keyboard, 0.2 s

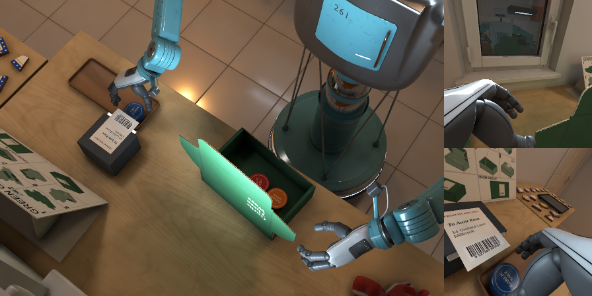R -278 1321 744, -2 97 -24, -96 5 27, 81, tips 15 -1 124, 22 94 125, 4 95 126. L 163 1141 312, -58 71 41, 57 0 82, 44, tips 15 -18 124, 21 -77 126, 4 -76 125. Base. Camera 1382, -2 91 42, 100 2 0

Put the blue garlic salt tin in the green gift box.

R> a1
